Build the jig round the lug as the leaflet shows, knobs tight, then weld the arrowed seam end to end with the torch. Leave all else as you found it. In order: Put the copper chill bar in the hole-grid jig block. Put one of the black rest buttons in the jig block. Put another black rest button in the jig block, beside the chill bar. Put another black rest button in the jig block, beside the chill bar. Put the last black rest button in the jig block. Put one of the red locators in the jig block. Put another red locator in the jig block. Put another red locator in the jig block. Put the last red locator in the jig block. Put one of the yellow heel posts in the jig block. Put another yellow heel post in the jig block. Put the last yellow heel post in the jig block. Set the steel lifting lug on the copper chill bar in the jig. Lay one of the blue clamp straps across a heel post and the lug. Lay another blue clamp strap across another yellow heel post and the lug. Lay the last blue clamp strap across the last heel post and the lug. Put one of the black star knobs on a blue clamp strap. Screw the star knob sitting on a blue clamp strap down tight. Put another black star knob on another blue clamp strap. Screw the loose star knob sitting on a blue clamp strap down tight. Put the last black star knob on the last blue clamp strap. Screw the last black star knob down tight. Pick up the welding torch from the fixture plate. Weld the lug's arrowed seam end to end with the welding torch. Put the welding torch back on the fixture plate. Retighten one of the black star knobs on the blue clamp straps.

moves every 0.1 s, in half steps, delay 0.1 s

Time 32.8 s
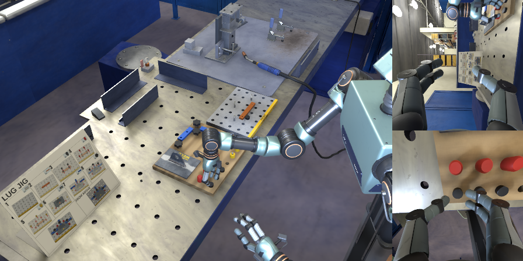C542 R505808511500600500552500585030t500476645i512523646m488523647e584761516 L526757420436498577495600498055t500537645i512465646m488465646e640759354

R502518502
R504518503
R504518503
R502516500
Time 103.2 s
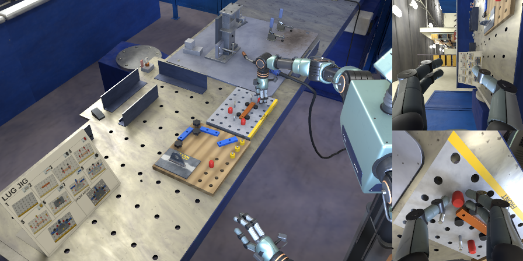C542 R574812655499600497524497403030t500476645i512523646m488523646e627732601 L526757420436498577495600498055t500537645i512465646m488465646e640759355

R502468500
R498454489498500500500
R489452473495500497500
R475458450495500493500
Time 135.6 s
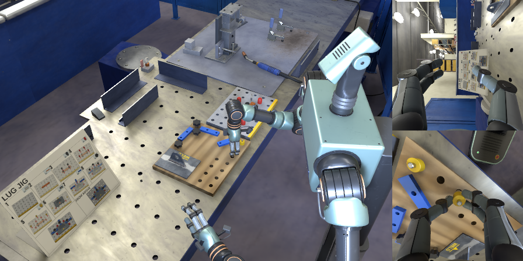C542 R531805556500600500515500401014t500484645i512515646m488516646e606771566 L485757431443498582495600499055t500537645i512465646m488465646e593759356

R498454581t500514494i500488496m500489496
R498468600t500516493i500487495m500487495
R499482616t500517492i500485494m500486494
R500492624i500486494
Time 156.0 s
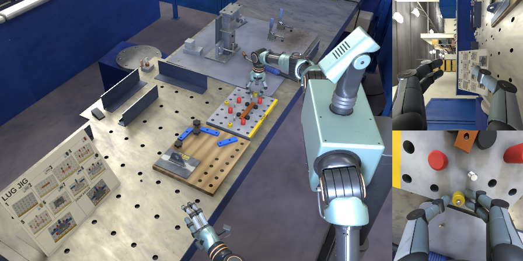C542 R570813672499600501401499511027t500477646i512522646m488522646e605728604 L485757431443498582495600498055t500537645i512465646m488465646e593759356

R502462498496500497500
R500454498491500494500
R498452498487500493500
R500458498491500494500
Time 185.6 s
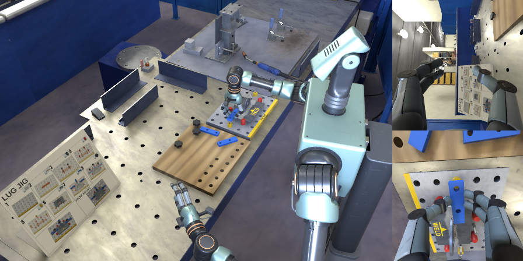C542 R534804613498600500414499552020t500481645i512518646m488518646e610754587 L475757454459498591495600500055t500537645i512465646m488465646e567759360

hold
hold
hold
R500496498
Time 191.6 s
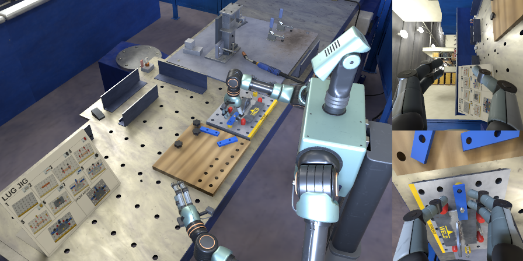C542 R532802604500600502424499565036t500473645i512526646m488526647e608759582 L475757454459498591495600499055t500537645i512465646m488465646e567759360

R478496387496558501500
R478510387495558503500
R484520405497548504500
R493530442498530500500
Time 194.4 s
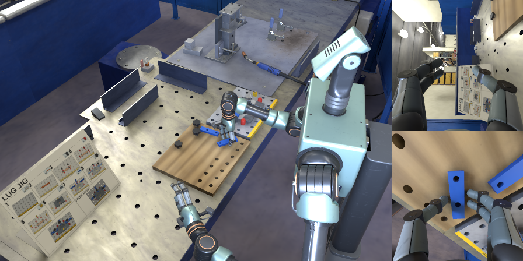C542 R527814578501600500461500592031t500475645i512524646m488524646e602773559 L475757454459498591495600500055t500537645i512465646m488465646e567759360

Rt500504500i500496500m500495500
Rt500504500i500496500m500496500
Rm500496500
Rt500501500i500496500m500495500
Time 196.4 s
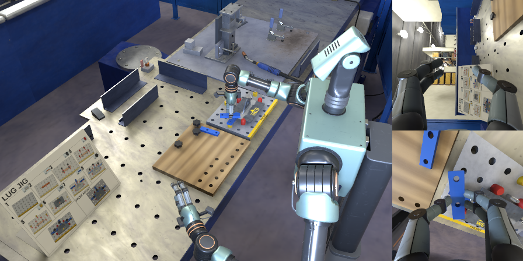C542 R532800616501600499511501599020t500481645i512518646m488518646e606753588 L475757454459498591495600499055t500537645i512465646m488465646e567759360

R520496614502546500500
R518498612502544500500
R517500609502542500500
R513508586502534500500
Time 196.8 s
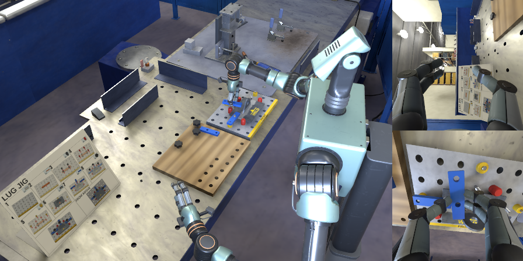C542 R536800640500600499542501591020t500481645i512518646m488518646e600746593 L475757454459498591495600499055t500537645i512465646m488465646e567759360

R509518555502522500500
R505518524502512500500
R503508507
R502498498
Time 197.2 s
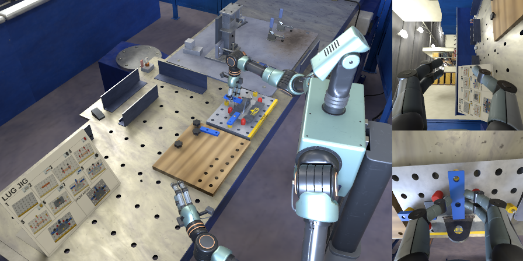C542 R538804648500600499552501585020t500481645i512518646m488518646e595744593 L475757454459498591495600499055t500537645i512465646m488465646e567759360

hold
R503496496
hold
hold
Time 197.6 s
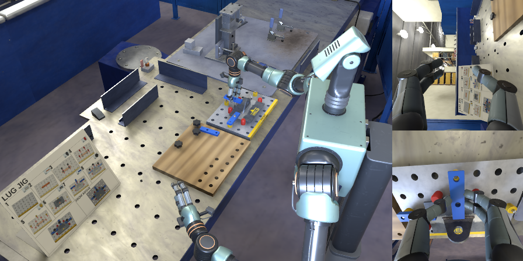C542 R538804648500600500552500585020t500481645i512518646m488518646e596744593 L475757454459498591495600499055t500537645i512465646m488465646e567759360

hold
hold
hold
hold
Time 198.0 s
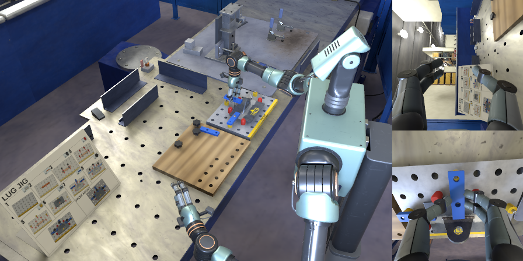C542 R538804648500600500552500585020t500481645i512518646m488518646e596744593 L475757454459498591495600499055t500537645i512465646m488465646e567759360

R501494496
hold
hold
hold
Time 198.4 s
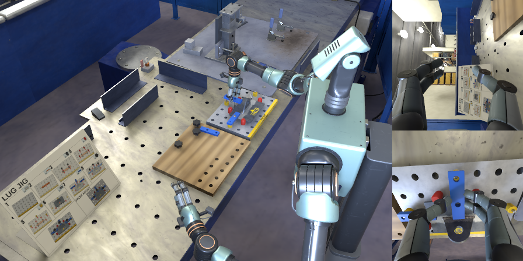C542 R538803648500600500552500585020t500481645i512518646m488518646e596744593 L475757454459498591495600499055t500537645i512465646m488465646e567759360

R503496496
R503496495502498502500
R504500493
R503504495500498500500
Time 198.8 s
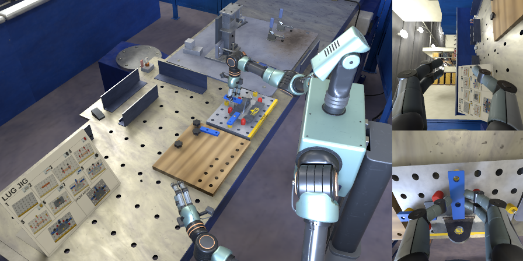C542 R538804647499600501551500586020t500481645i512518646m488518646e597745593 L475757454459498591495600499055t500537645i512465646m488465646e567759360

R501506496
R500506498
R500506498
R502506498
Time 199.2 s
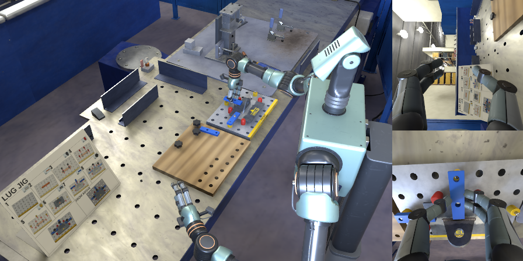C542 R537806647500600500551500586020t500481645i512518646m488518646e596745592 L475757454459498591495600499055t500537645i512465646m488465646e567759360

R503506496
R503506496
R502506498
R502506498
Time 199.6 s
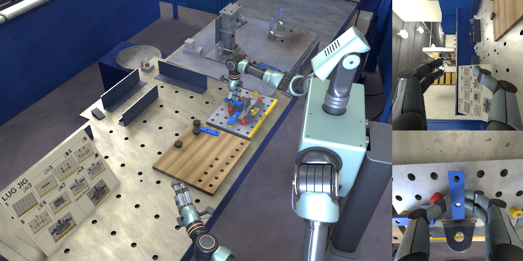C542 R538808647500600500551500586020t500481645i512518646m488518646e595746592 L475757454459498591495600499055t500537645i512465646m488465646e567759360

R501508496
R501508496
R502504498
hold
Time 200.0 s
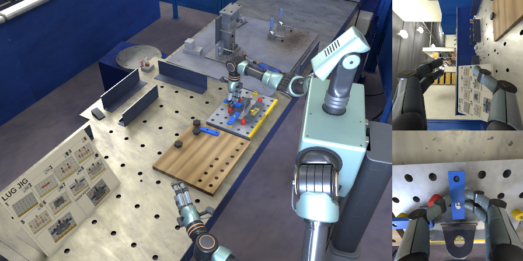C542 R538810647500600500551500586020t500481645i512518646m488518646e595746592 L475757454459498591495600499055t500537645i512465646m488465646e567759360

hold
hold
R502498498
hold
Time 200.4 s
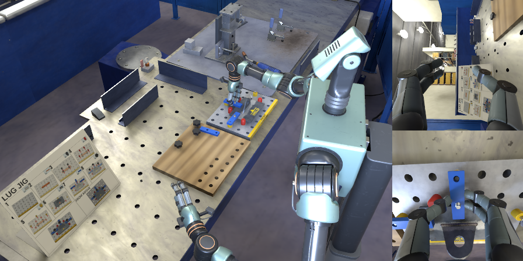C542 R538810647500600500551500586020t500481645i512518646m488518646e595746592 L475757454459498591495600499055t500537645i512465646m488465646e567759360

hold
hold
Rt500520491i500483493m500483493
Rt500509497i500493498m500493498
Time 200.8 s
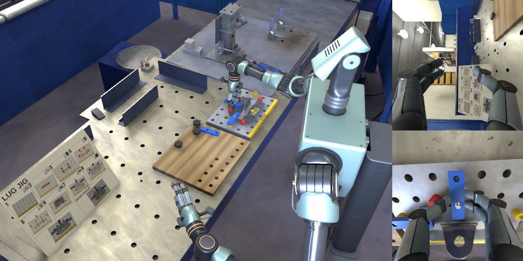C542 R538810647500600500551500586020t500481645i512518646m488518646e595746592 L475757454459498591495600500055t500537645i512465646m488465646e567759360

R502500498t500499500i500501500m500501500
Rt500498500i500502500m500502500
Rt500497500i500503500m500503500
Rt500497500i500504500m500504500
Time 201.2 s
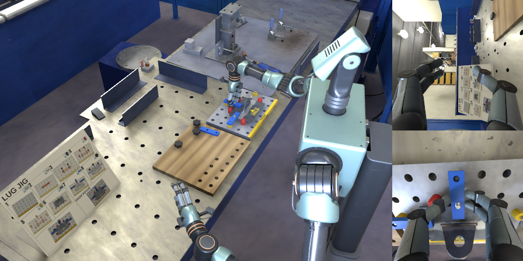C542 R538810647500600500551500586025t500478645i512521646m488521646e595746592 L475757454459498591495600500055t500537645i512465646m488465646e567759360

R500498498t500494500i500506500m500506500
hold
hold
hold
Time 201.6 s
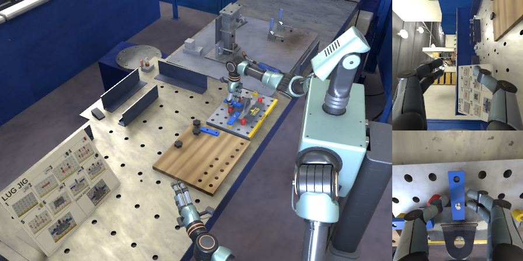C542 R537810647500600500551500586036t500473645i512526646m488526646e595746591 L475757454459498591495600499055t500537645i512465646m488465646e567759360

hold
hold
hold
R502496498
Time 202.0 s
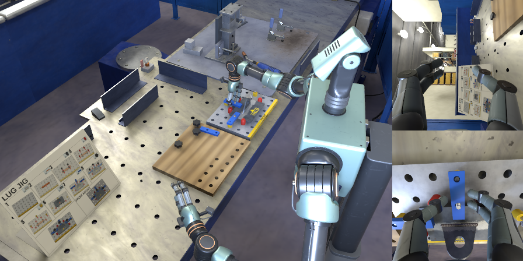C542 R537810647500600500551500586037t500473645i512527646m488526646e595746591 L475757454459498591495600499055t500537645i512465646m488465646e567759360

hold
R503482496
R501462494
R489448475
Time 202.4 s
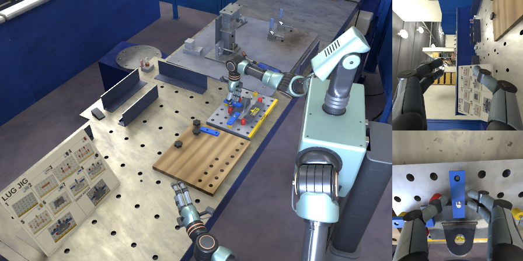C542 R537806647500600500551500586037t500473645i512527646m488526646e596746592 L475757454459498591495600499055t500537645i512465646m488465646e567759360

R471448449500498500500
R453464419
R442484401500496500500
R437496396
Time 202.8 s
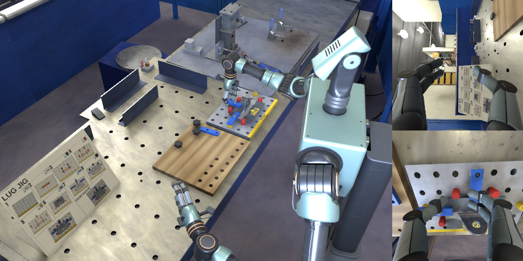C542 R528799632500600501549500587037t500473645i512527646m488526646e595750589 L475757454459498591495600499055t500537645i512465646m488465646e567759360

R435496395498496500500
R437496396498496500500
R438500394500496500500
R442510401500496500500
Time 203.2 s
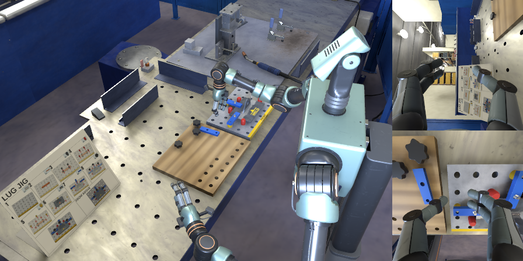C542 R514800611500600501547500588037t500473645i512527646m488526646e585758578 L475757454459498591495600500055t500537645i512465646m488465646e567759360

R445524407
R464536436
R481542464500498500500
R496532489
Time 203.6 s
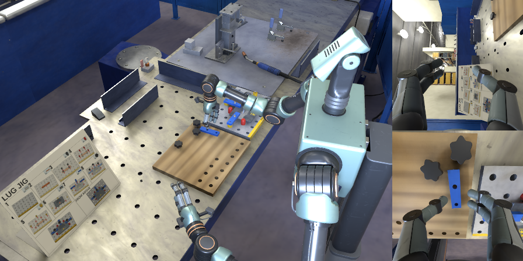C542 R505806597500600500546500589037t500473645i512527646m488526646e577763566 L474757454459498591495600500055t500537645i512465646m488465646e567759360

hold
hold
hold
hold
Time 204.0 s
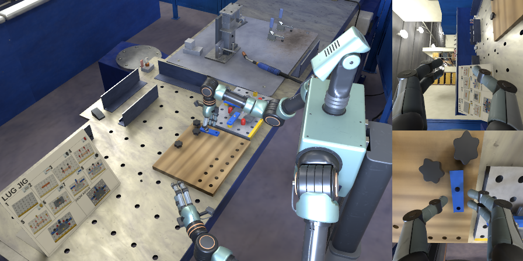C542 R505808597500600500545500589037t500473645i512527646m488526646e577763566 L475757454459498591495600499055t500537645i512465646m488465646e567759360

hold
hold
R502500502
hold
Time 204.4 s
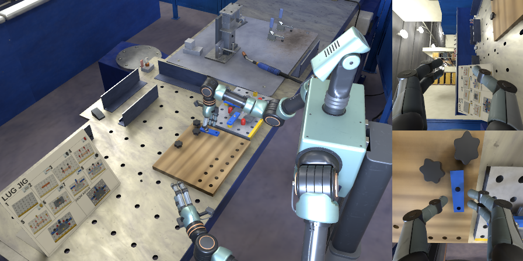C542 R505808597500600500545500589037t500473645i512527646m488526646e577763566 L475757454459498591495600500055t500537645i512465646m488465646e567759360

hold
hold
R502504498
R502512498
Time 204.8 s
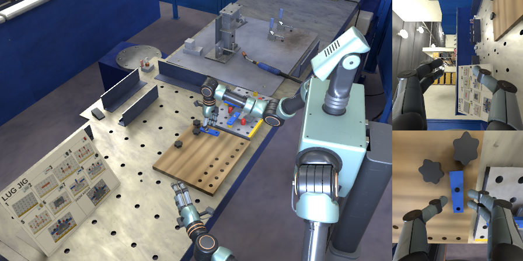C542 R505809597500600500545500589037t500473645i512527646m488526646e577763566 L475757454459498591495600500055t500537645i512465646m488465646e567759360

R504518499
R504518501
R502518500
R502516498
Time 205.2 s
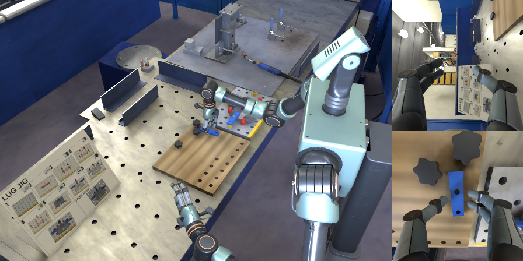C542 R505813597500600500545500589037t500473645i512527646m488526646e578764565 L475757454459498591495600500055t500537645i512465646m488465646e567759360

R502510498
hold
hold
Rt500503500i500497500m500497500
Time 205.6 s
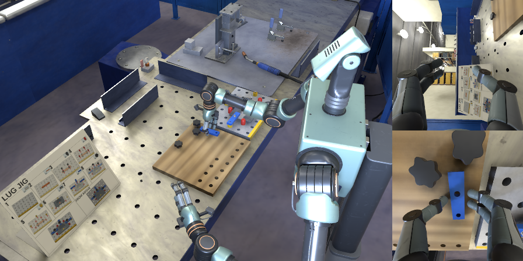C542 R505814597500600500545500589037t500473645i512526646m488526646e578764565 L475757454459498591495600500055t500537645i512465646m488465646e567759360

Ri500496500m500496500
Rt500504500
Rt500503500i500496500m500496500
Rt500503501i500496501m500496501
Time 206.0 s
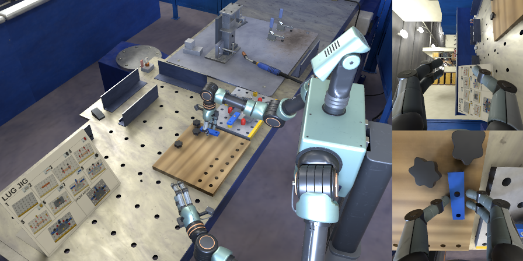C542 R505814597500600500545500589029t500476645i512523646m488523646e578764565 L475757454459498591495600500055t500537645i512465646m488465646e567759360

Rt500504501i500496501m500496501
Ri500496500m500496500
Rt500505500i500494500m500494500
Rt500500499i500499500m500497500
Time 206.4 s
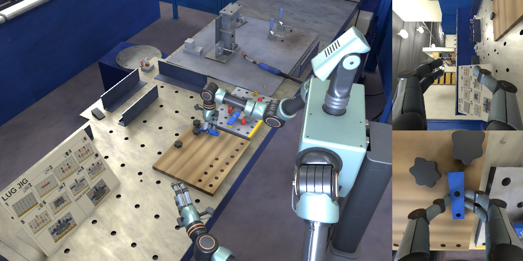C542 R505814597500600500545500589023t500479646i512520647m488520647e578764565 L475757454459498591495600500055t500537645i512465646m488465646e567759360

Rt500510496i500492497m500492497
Rt500520491i500485494m500485494
Rt500528487i500479491m500480491
R502496500
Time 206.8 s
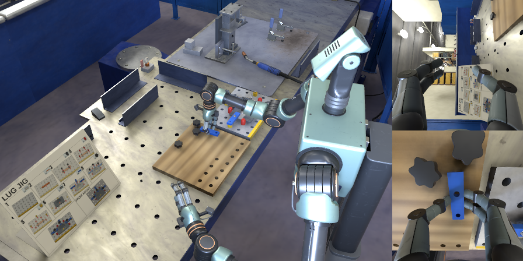C542 R505814597500600500545500589020t500480645i512518646m488518646e578764565 L475757454459498591495600500055t500537645i512465646m488465646e567759360

R502478500
R504452501
R505416503498498508500
R509392506497496514500
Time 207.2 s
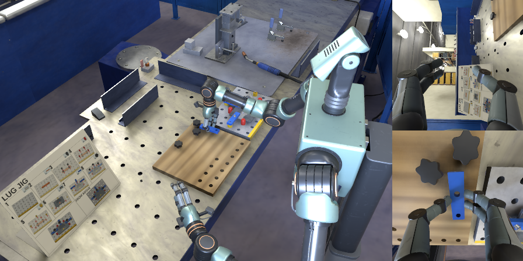C542 R505805597498600500545501589020t500481645i512518646m488518646e579763567 L474757454459498591495600500055t500537645i512465646m488465646e567759360

R518380514499492516500
R524378523499486514500
R538398542500474510500
R555424562499462504500
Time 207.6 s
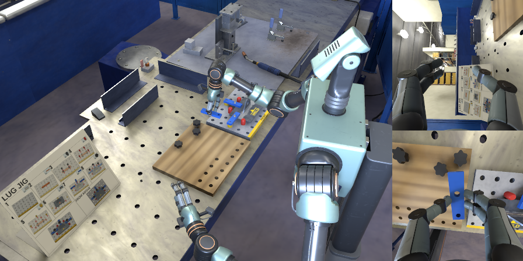C542 R510782602488599499534505594020t500481645i512518646m488518646e586756580 L475757454459498591495600500055t500537645i512465646m488465646e567759360

R570460579503450496500
R580484589506444489500
R582496592507442487500
R584496592507440487500
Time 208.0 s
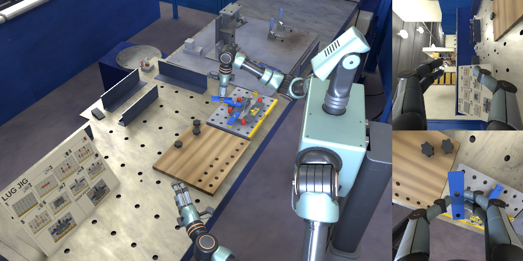C542 R525777620494600499497501600020t500481645i512518646m488518646e598746593 L475757454459498591495600499055t500537645i512465646m488465646e567759360

R582496592504440491500
R584496592504440493500
R584496592503440496500
R586496591502440498500
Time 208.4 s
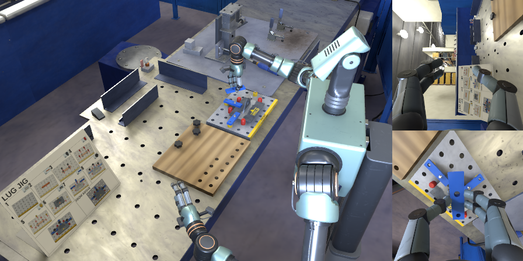C542 R543777639500600499455500589020t500481645i512518646m488518646e611734600 L475757454459498591495600499055t500537645i512465646m488465646e567759360

R586496591500440500500
R582500590500442500500
R569530575502450500500
R557562560502458500500
